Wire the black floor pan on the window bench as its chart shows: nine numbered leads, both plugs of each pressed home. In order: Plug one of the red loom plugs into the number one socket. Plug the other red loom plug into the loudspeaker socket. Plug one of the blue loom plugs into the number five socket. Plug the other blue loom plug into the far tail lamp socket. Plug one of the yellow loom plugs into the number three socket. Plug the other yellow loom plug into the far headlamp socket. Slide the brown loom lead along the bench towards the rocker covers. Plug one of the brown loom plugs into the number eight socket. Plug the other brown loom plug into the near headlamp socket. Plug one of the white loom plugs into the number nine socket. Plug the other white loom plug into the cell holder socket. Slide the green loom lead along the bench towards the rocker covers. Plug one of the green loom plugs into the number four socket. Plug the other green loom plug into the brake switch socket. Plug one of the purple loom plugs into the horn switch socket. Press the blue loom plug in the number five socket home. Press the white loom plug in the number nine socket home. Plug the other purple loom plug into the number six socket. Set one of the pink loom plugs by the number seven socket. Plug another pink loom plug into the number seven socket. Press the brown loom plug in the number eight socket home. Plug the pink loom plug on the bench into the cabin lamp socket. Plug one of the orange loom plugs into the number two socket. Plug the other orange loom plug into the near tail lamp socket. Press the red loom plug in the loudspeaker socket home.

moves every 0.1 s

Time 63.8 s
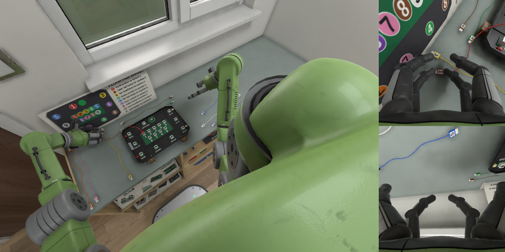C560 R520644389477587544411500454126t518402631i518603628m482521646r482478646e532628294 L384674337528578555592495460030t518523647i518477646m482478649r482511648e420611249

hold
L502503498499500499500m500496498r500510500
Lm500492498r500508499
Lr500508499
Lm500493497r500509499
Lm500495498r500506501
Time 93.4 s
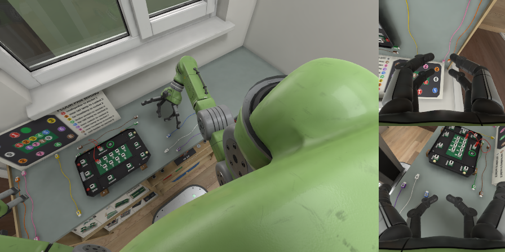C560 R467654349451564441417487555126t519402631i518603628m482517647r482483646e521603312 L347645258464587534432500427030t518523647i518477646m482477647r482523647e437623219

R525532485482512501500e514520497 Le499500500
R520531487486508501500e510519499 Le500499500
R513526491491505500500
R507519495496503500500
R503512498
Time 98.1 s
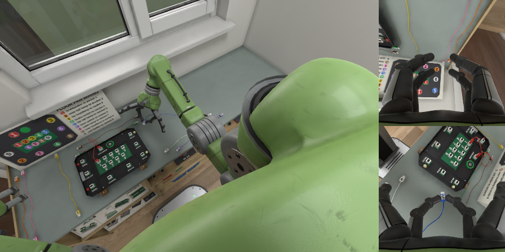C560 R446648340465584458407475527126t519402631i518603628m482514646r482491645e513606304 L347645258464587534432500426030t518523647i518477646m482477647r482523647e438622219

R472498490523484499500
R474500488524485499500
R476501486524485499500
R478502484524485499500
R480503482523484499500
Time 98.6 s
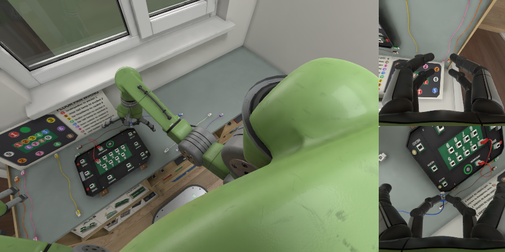C560 R433649334475596488404474489126t519402631i518603628m482514646r482491645e507612297 L347645258464587534432500426030t518523647i518477646m482477647r482523647e438622219

R482504480523484499500
R484504478524485499500
R486504475524485499500
R488503473523485499500
R490502474522485499500
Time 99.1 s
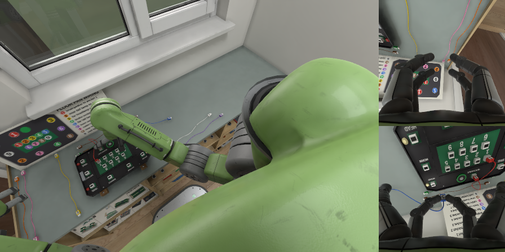C560 R425651322476595522412488454126t519402631i518603628m482514646r482491645e507620285 L347645258464587534432500426030t518523647i518477646m482477647r482523647e438622219

R492502477519487499500
R494502481516490500500
R497503487511493500500
R499503492506496500500
hold
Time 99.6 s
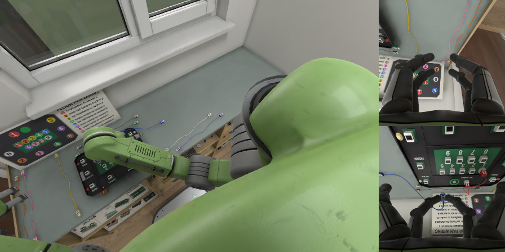C560 R422652316473588538419500441126t519402631i518603628m482514646r482491645e510625279 L347645258464587534432500426030t518523647i518477646m482477647r482523647e438622219

R501500499
hold
hold
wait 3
R502499500
hold
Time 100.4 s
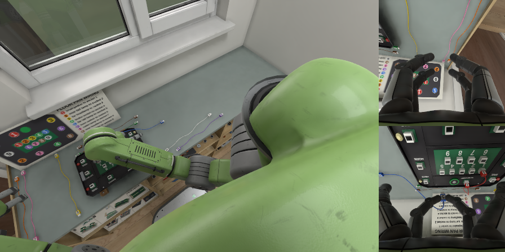C560 R423652315473589538419500441126t519402631i518603628m482514646r482491645e510625279 L347645258464587534432500426030t518523647i518477646m482477647r482523647e438622219

hold
hold
R502503500500498501500
R502507501500497502500
R503513501499496503500
R503518501499496503500
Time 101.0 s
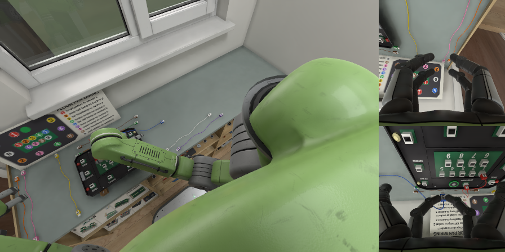C560 R423656316469588535422497438126t519402631i518603628m482514646r482491645e513627279 L347645258464587534432500427030t518523647i518477646m482477647r482523647e438622219

R503522501499496503500
R502522500
R502521500
R501518500
R501513500
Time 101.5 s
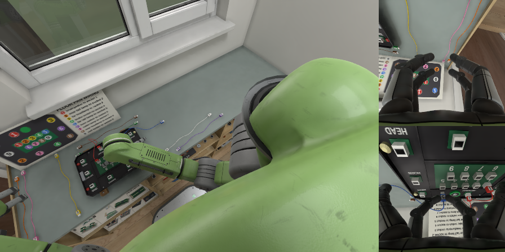C560 R423667316466588534424495436126t519402631i518603628m482514646r482491645e517631278 L347645258464587534432500426030t518523647i518477646m482477647r482523647e438622219

R501507500
hold
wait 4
R501500499
R501501499499500501500
R501501499
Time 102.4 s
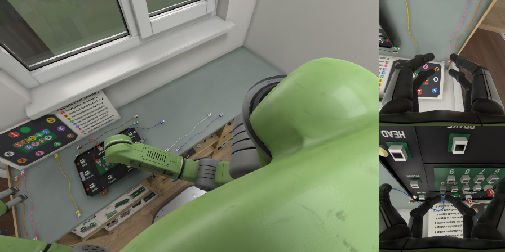C560 R423668316466588534424495436126t519402631i518603628m482514646r482491645e518631278 L347645258464587534432500426030t518523647i518477646m482477647r482523647e438622219

R501502499
R500503499500500501500
R501504500
R501504500
R501504500
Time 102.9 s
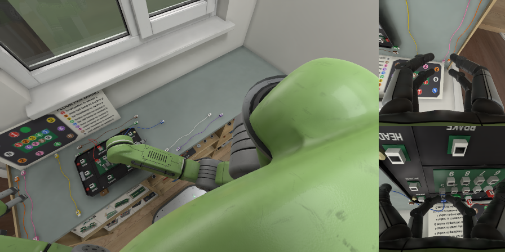C560 R423669316464587533424494436126t519402631i518603628m482514646r482492644e519632278 L346645258464587534432500426030t518523647i518477646m482477647r482523647e437622220

hold
hold
hold
Rm500508500r500495500
Rm500509499r500492500
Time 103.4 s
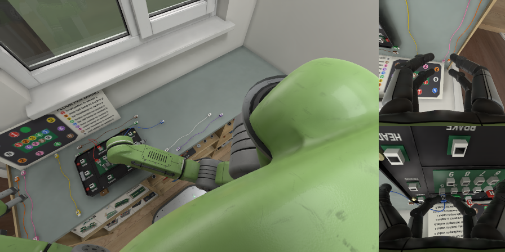C560 R423670316464587534424494436126t519402631i518603628m482516647r482492644e519632278 L346645258464587534432500426030t518523647i518477646m482477647r482523647e437622220

Rr500492499
Rm500505500r500493500
Rm500500501r500500502
Rm500497501r500504502
hold
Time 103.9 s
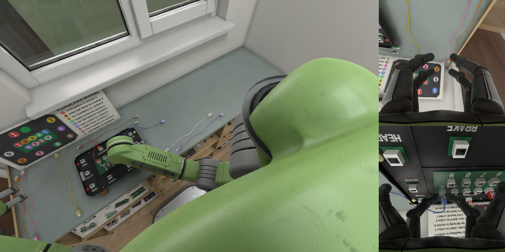C560 R423670316465587533424494436126t519402631i518603628m482522647r482485645e519632278 L347645258464587534432500427030t518523647i518477646m482477647r482523647e438622219

Rr500503501
hold
Rr500501501
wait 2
R501497500
R501495501
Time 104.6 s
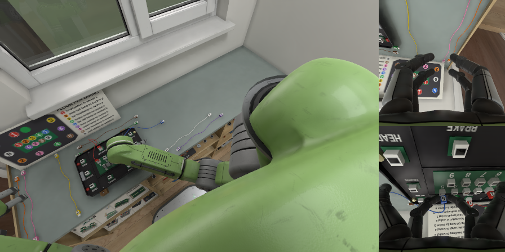C560 R423670316465587533424494436126t519402631i518603628m482520647r482489646e519632278 L347645258464587534432500426030t518523647i518477646m482477647r482523647e438622219

R500492501500501500500
R499491501501501499500
R499492501503503497500
R499494502504505495500
R499497501503504497500
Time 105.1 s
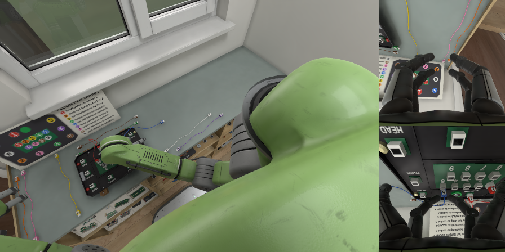C560 R422667317470588538421499439126t519402631i518603628m482520647r482489646e515630279 L347645258464587534432500426030t518523647i518477646m482477647r482523647e437622219

R500498500501502499500
hold
R501499500
Rm500491500r500508497
Rm500487498
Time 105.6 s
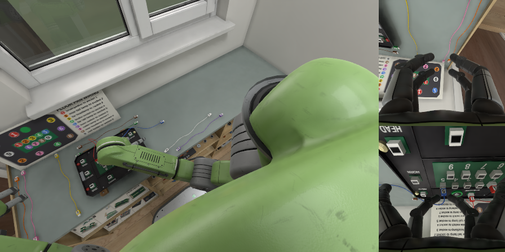C560 R422666317471587539420500440126t519402631i518603628m482519647r482490646e514630279 L347645258464587534432500426030t518523647i518477646m482477647r482523647e437622219

Rm500487497
Rm500488496
Rm500486494r500505497
Rm500485494r500508496
Rm500484492r500512494
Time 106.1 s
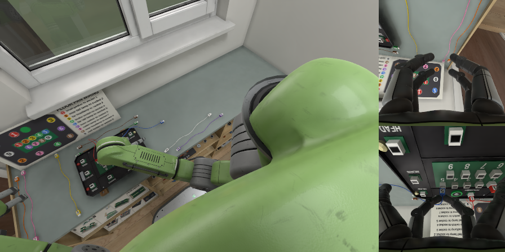C560 R422666317471587539420500440126t519402631i518603628m482508645r482492645e514630279 L347645258464587534432500426030t518523647i518477646m482477647r482523647e438622219

Rm500484492r500516492
hold
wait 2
R501501499
hold
R501501498
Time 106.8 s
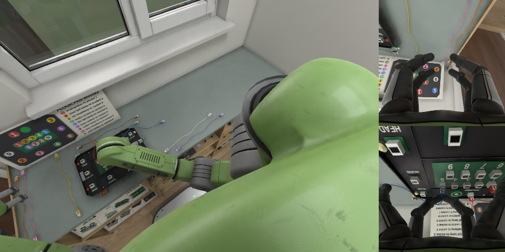C560 R422666317471587539420500440126t519402631i518603628m482508645r482492645e514630279 L347645258464587534432500426030t518523647i518477646m482477647r482523647e437622219

hold
hold
hold
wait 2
R501502500
R501503500
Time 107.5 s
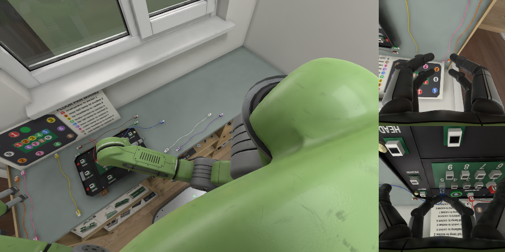C560 R422666317471587539420500440126t519402631i518603628m482508645r482492645e514630279 L347645258464587534432500426030t518523647i518477646m482477647r482523647e437622220

R501505500
R501506500
R501508499500499500500
R501509499
R501508499500500500500
